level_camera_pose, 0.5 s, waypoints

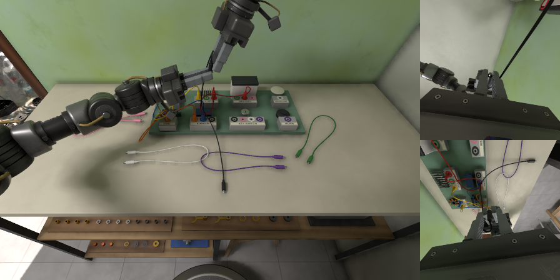R 16 260 474, -38 92 -7, 20 0 -98, 29. L -7 291 472, 96 -21 20, -21 0 98, 11. Base. Camera 535, 0 77 64, 100 0 0
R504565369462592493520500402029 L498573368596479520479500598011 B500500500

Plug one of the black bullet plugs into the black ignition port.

R503566368461592492521501402000 L498573368596479520479500598000
